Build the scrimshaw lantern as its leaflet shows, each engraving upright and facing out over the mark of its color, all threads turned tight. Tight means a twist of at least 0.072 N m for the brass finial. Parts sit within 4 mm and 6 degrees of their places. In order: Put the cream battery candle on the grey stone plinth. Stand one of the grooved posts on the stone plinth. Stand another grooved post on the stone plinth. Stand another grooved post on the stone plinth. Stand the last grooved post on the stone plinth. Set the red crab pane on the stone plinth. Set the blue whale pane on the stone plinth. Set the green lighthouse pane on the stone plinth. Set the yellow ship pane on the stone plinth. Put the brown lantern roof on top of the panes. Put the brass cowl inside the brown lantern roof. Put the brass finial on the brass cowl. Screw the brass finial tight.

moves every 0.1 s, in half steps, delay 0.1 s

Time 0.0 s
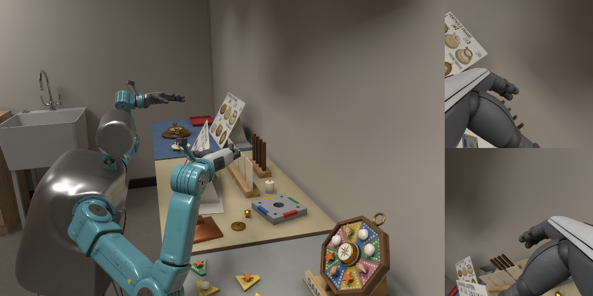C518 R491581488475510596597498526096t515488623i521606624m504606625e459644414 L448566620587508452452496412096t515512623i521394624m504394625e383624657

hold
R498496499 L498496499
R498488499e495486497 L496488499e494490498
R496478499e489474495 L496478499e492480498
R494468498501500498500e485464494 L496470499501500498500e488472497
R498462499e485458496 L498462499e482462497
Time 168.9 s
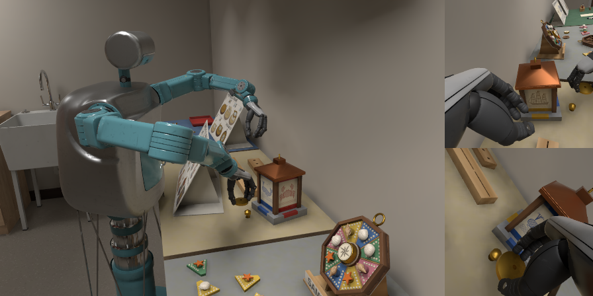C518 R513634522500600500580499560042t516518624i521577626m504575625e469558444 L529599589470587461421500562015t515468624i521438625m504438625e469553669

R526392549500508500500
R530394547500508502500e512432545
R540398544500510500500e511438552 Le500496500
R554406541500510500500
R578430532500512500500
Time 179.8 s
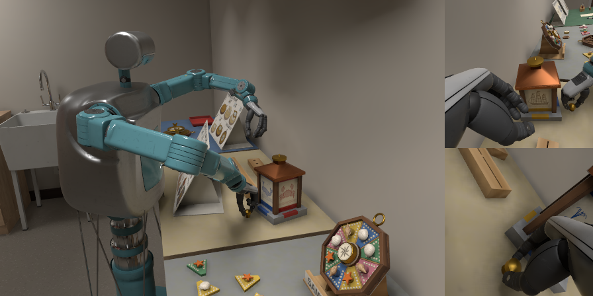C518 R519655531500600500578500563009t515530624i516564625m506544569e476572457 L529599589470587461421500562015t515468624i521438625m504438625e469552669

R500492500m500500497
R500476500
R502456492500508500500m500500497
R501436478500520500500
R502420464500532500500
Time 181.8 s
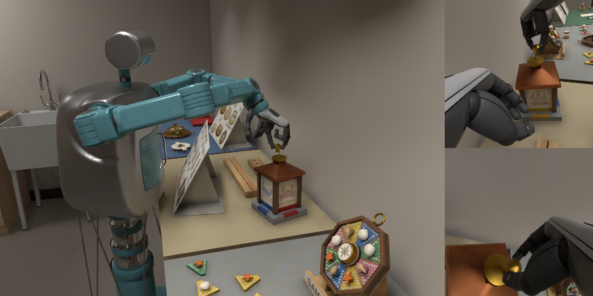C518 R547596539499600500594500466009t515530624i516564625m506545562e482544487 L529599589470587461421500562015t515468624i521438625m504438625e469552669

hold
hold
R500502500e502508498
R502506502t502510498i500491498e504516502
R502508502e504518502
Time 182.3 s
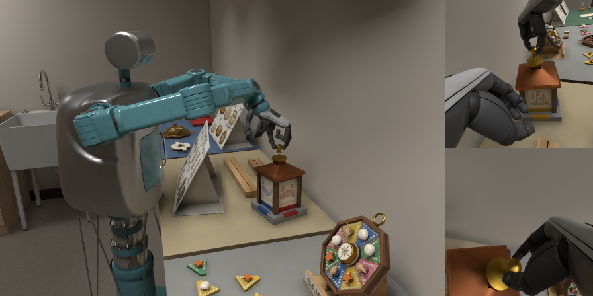C518 R548597539500600500594500465009t515530624i516564625m506545562e483546488 L529599589470587461421500562015t515468624i521438625m504438625e469552669

R500508500e504516500
R500510500e502512498
R500510500e502508500
R500510500
R500512500
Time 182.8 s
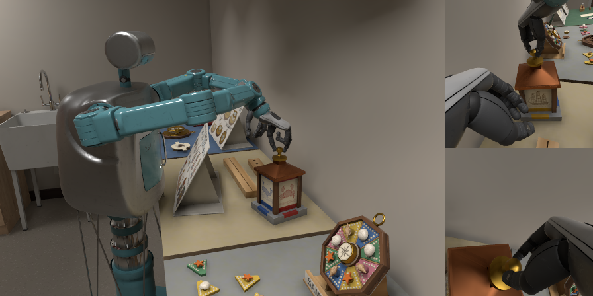C518 R549599540500600500594500465009t516530624i515564625m506545562e483549488 L529599589470587461421500562015t515468624i521438625m504438625e469552669

R500514500
R500498500
R500498500
hold
hold
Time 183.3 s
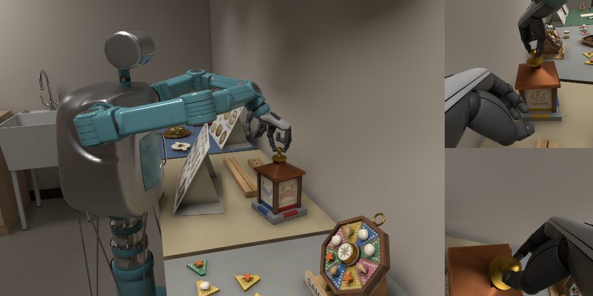C518 R549599539500600500594500465009t516530624i515564625m506545562e483549488 L529599589470587461421500562015t515468624i521438625m504438625e469552669

hold
Rt500509497i502490497
Rt500503499i500497499m500500501
Rt500496500i500504500m500500502
Rt499496500i501505500m500500503
Rt493497500i506503500m500500503
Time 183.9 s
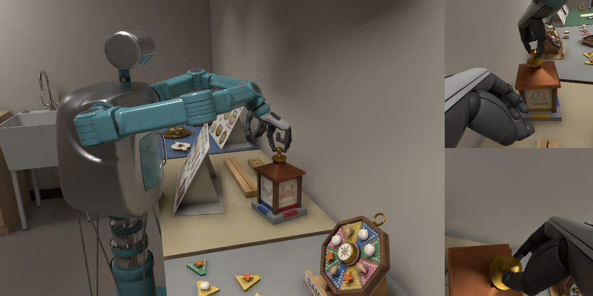C518 R549599540500600500594500465012t516528624i515566625m506545564e483549488 L529599589470587461421500562015t515468624i521438625m504438625e469552669

Rt488502500i512499500
Rt486506500i514494500m500500502
Rt490507500i509493500
Rt497508500i502493500m500500502
Rt504509500i497492499
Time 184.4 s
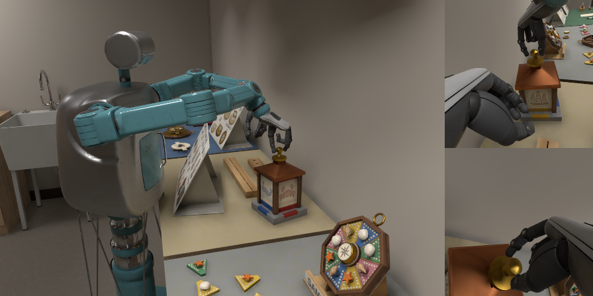C518 R549599540500600500594500465007t500532624i530562625m506545567e483549488 L529599589470587461421500562015t515468624i521438625m504438625e469552669

Rt507509499i495491498
Rt507505500i496494499
Rt507504499i496495498
Rt508504499i496496498
Rt508504499i495496498
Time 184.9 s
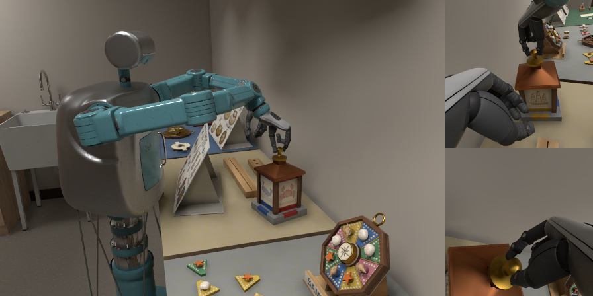C518 R549599540500600500594500465003t504534625i527559626m506545568e483549488 L529599589470587461421500562015t515468624i521438625m504438625e469552669

Rt509505499i494496498m500500501
Rt510505498i494495498
Rt510506498i494494498
Rt509508498i495494498
Rt507509498i497493498
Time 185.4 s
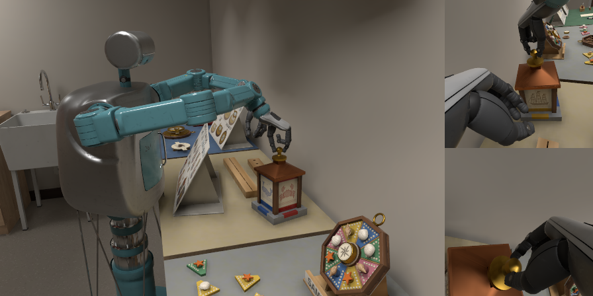C518 R549599539500600500594500465009t513530625i518563626m506545569e483549488 L529599589470587461421500562015t515468624i521438625m504438625e469552669

Rt503500500i498501500
Rt501497499i499504500
Rt500496499i500505499
Rt496497499i504503499
Rt490500500i510500500
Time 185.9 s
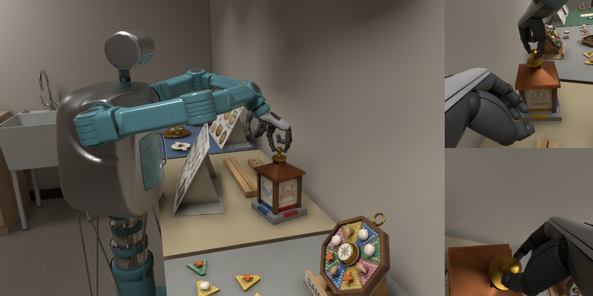C518 R549599540500600500594500465014t516527624i515568625m506545569e483549488 L529599589470587461421500562015t515468624i521438625m504438625e469552669

Rt486505500i514496500
Rt487507500i512494500
Rt494508500i505493500
Rt502509500i499492500
Rt507509499i495491498
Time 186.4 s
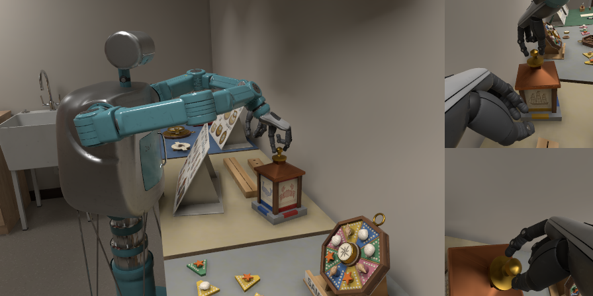C518 R549599540500600500594500465005t500533624i531562625m506545569e483549488 L529599589470587461421500562015t515468624i521438625m504438625e469552669

Rt508506500i495493499
hold
Rt507504499i496495498
Rt507504499i495496498
Rt508504498i494496497
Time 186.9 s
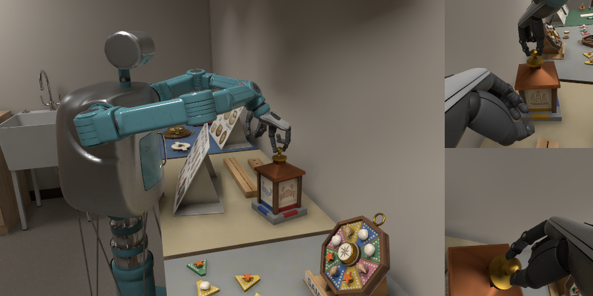C518 R549599540500600500594500465004t505533625i526560626m506545569e483549488 L529599589470587461421500562015t515468624i521438625m504438625e469552669

Rt510505498i494496498
Rt510506498i494495498
Rt509507498i495494498
Rt508508498i496493498
Rt504500500i497501500
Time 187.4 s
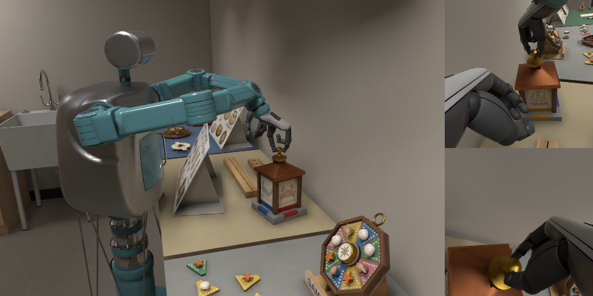C518 R549599539500600500594500465009t514530625i516564625m506545569e483549488 L529599589470587461421500562015t515468624i521438625m504438625e469552669

Rt502498500i498503500
Rt501496500i500505500
Rt498497500i502503500
Rt492499500i507501500
Rt487503500i512497500
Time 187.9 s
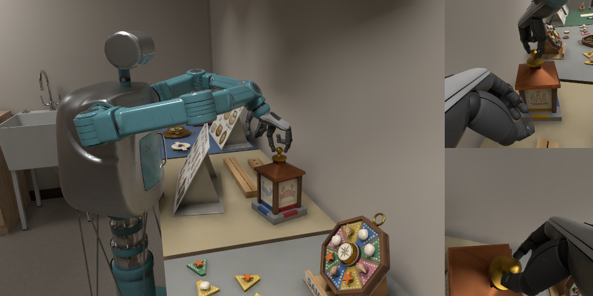C518 R549599540500600500594500465015t513526625i518568626m506545569e483549488 L529599589470587461421500562015t515468624i521438625m504438625e469552669

Rt486506500i513494500
Rt491507499i508493499
Rt499508499i502492499
Rt505509499i496491498
Rt507509499i495492498
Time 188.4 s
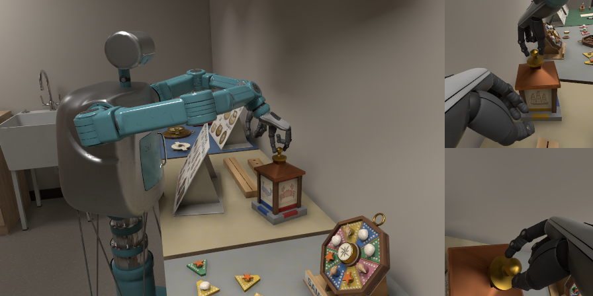C518 R549599540500600500594500465002t502535624i529558625m506545569e483549488 L529599589470587461421500562015t515468624i521438625m504438625e469552669

Rt507505500i496495499
Ri496496499
Rt508504499
Rt509504499i495496498
Rt510505498i494496498
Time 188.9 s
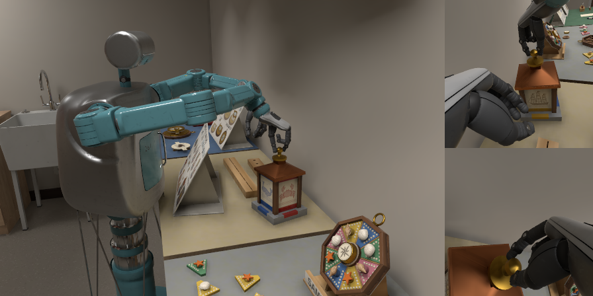C518 R549599540500600500594500465005t505533625i525561626m506545569e483549488 L529599589470587461421500562015t515468624i521438625m504438625e469552669

Rt510505498i494495498
Rt509507498i494494498
Rt508508498i495494498
Rt507509498
Rt503499500i498502500
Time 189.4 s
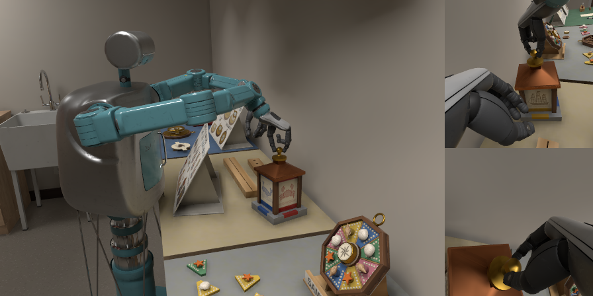C518 R549599539500600500594500465009t515530625i516564625m506545569e483549488 L529599589470587461421500562015t515468624i521438625m504438625e469552669

Rt501496499i499505500
Ri501505500
Rt495498500i505503500
Rt489501500i511499500
Rt485505500i513495500
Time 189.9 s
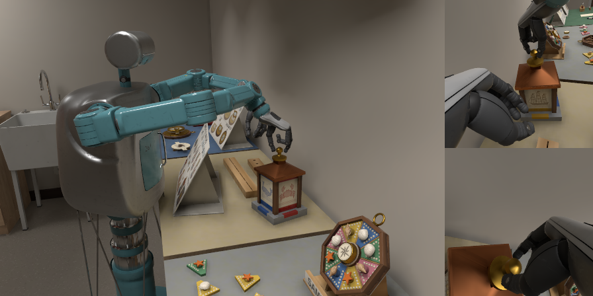C518 R549599540500600500594500465016t513526624i518569626m506545569e483549488 L529599589470587461421500562015t515468624i521438625m504438625e469552669

Rt489507500i511493500
Rt496508500i504492499
Rt503509500i498491499
Rt506509499i494491498
Rt507506500
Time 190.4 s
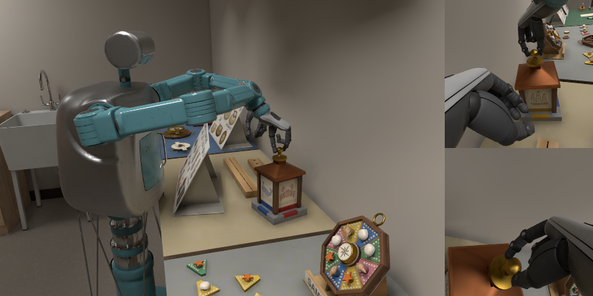C518 R549599540500600500594500465001t502535625i528558625m506545569e483549488 L529599589470587461421500562015t515468624i521438625m504438625e469552669

Ri496496498
Rt508504499
Rt509504498i496496498
Rt509504498i494496498
Rt509505498i493495498
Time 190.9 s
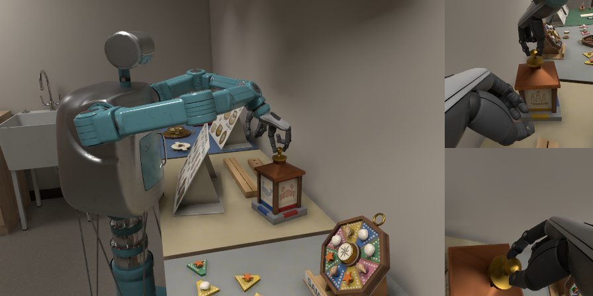C518 R549599540500600500594500465005t506532625i525561625m506545569e483549488 L529599589470587461421500562015t515468624i521438625m504438625e469552669

Rt509506498i494495498
Rt509508498i496494498
Ri497494498
Rt503500500i497501500
Rt501497499i498504500
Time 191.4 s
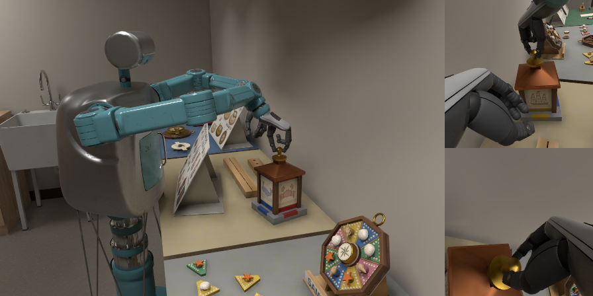C518 R549599539500600500594500465010t515529625i516564625m506545569e483549488 L529599589470587461421500562015t515468624i521438625m504438625e469552669

Rt501496499i500505500
Rt497497500i503503500
Rt491500500i508500500
Rt487504500i513496500
Rt487507500i513494500
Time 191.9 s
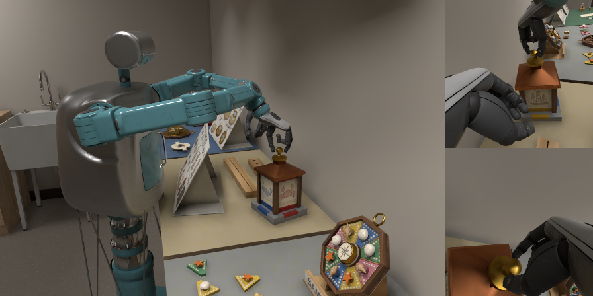C518 R549599540500600500594500465015t510526624i521568625m506545569e483549488 L529599589470587461421500562015t515468624i521438625m504438625e469552669

Rt493507500i507493500
Rt500508500i500492499
Rt505509499i495491498
Rt507509499i495492498
Rt507505500i496495499
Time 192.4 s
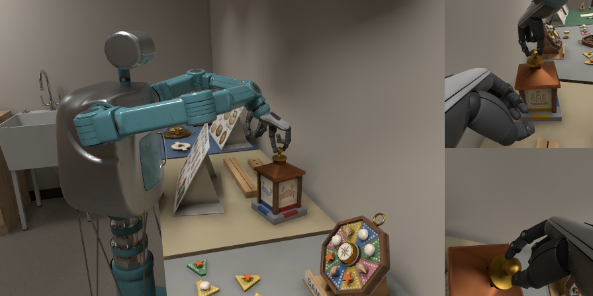C518 R549599540500600500594500465001t502536624i528558625m506545569e483549488 L529599589470587461421500562015t515468624i521438625m504438625e469552669

Rt507504500i496496499
Rt508504499i495496498
R500502500t509504499i495496498
Rt510505498i495496498
Rt510506498i494495498
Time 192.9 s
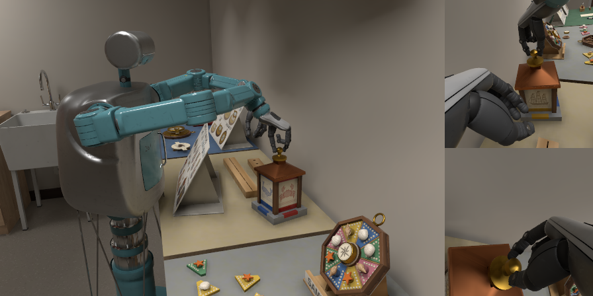C518 R549599540500600500594500465007t508532625i523562626m506545569e483549488 L529599589470587461421500562015t515468624i521438625m504438625e469552669

Rt509507498i494494498
Rt508508498i495493498
Rt507508498
Rt503498500i499502500
Rt501496500i500505500
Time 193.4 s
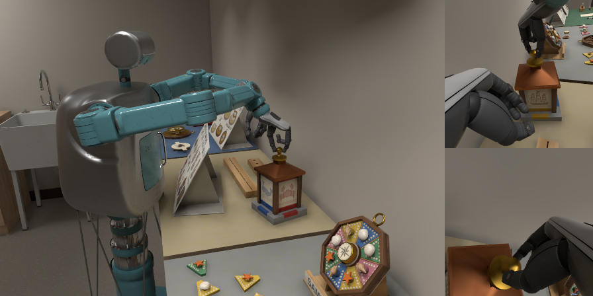C518 R548599539500600500594500465009t516530625i515564626m506545569e483549488 L529599589470587461421500562015t515468624i521438625m504438625e469552669

Rt498496499i501505499
Rt493498499i506502499
Rt487502500i511498500
Rt486506500i514494501
Rt490508500i509493500
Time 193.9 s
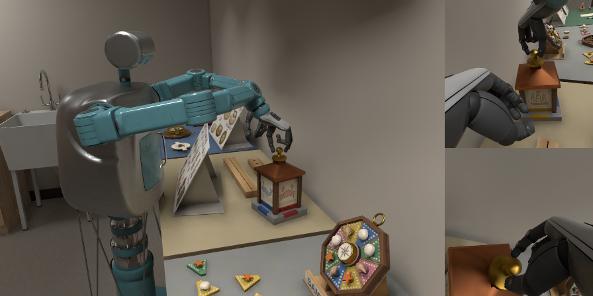C518 R548599540500600500594500465012t504528625i527566626m506545569e483549488 L529599589470587461421500562015t515468624i521438625m504438625e469552669

Rt498508499i503492499
Rt504509499i497492498
Rt507509499i495491498
Rt507505500i496494499
Rt507504500i496495499
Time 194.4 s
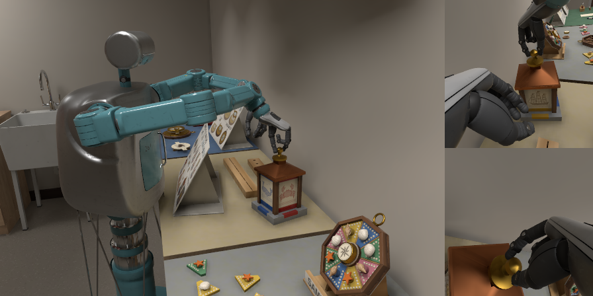C518 R548599540500600500594500465001t502535624i528558625m506545569e483549488 L529599589470587461421500562015t515468624i521438625m504438625e469552669

Rt508504499i496496498
Rt509504499i495496498
Rt509505499i494496498
Rt509505498i493496498
Rt510506498i494495498
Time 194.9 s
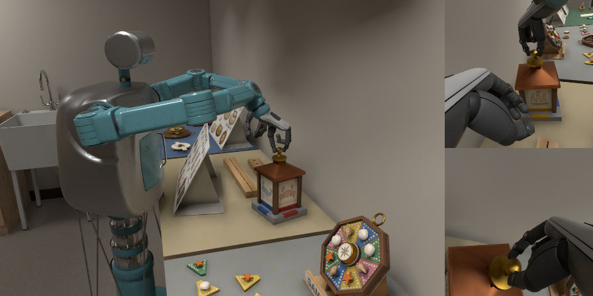C518 R549599540500600500594500465007t509531625i521563626m506545569e483549488 L529599589470587461421500562015t515468624i521438625m504438625e469552669

Ri495494498
Rt507508498
Rt503500500i498501500
Rt502497500i499504500
Rt500496500i499505500
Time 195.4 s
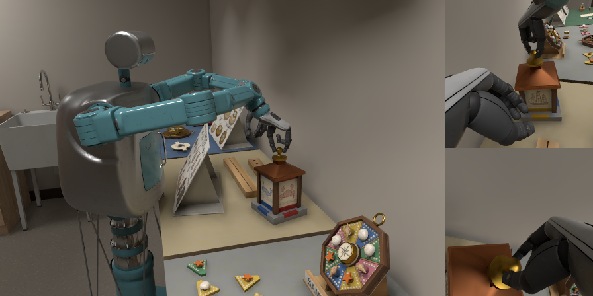C518 R549599540500600500594500465012t516528625i516566626m506545569e483549488 L529599589470587461421500562015t515468624i521438625m504438625e469552669

Rt496497500i504503500
Rt490500500i510500500
Rt486505500i514495500
Rt487507500i511493500
Rt494508499i505493499
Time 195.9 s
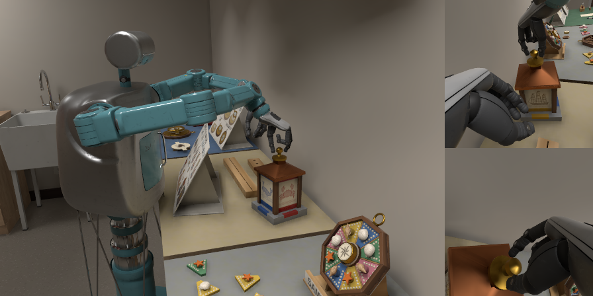C518 R549599540500600500594500465012t504528625i528566626m506545569e483549488 L529599589470587461421500562015t515468624i521438625m504438625e469552669

Rt502509499i499492499
Rt507509498i495491498
Rt508506500
Rt507504500i496495499
Ri496496499
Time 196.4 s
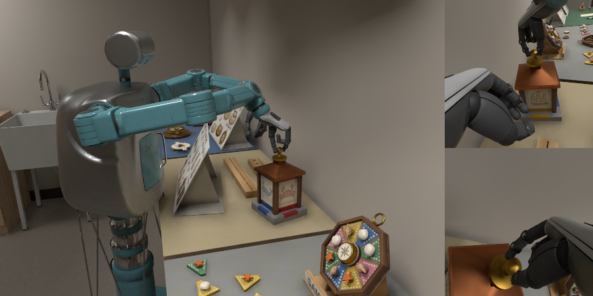C518 R548599540500600500594500465001t503535625i528559625m506545569e483549488 L529599589470587461421500562015t515468624i521438625m504438625e469552669

Rt508504499i495496498
Rt509504499i494496498
Rt510505498i494495498
Rt510506498i494495498
Rt509507498i495494498
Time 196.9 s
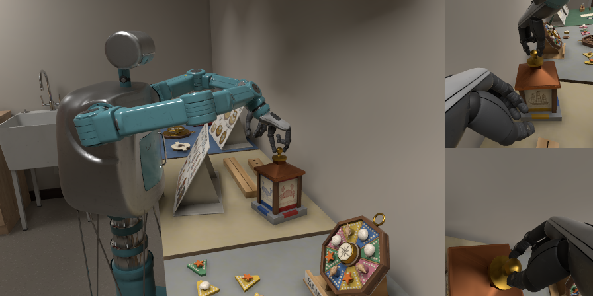C518 R549599540500600500594500465008t509531625i521563626m506545569e483549488 L529599589470587461421500562015t515468624i521438625m504438625e469552669

Rt508508498i496493498
Rt504500499i497500499
Rt502498499i498503499
Rt501496500i500505500
Rt498497500i502504500
